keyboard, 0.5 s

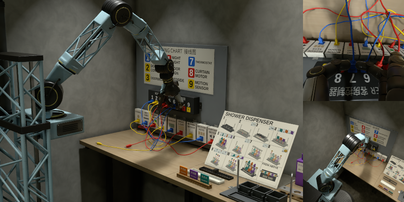R 140 470 2272, 25 92 30, -68 -5 73, 11, tips 0 -19 157, 30 111 168, 0 15 158, -30 126 155. Base. Camera 700, 0 18 98, 100 0 0

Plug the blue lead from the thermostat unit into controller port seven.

> a3 r1 s3 z19 thumb 0 -13 4 index 0 11 -10 middle 0 23 7 ring 0 -2 2
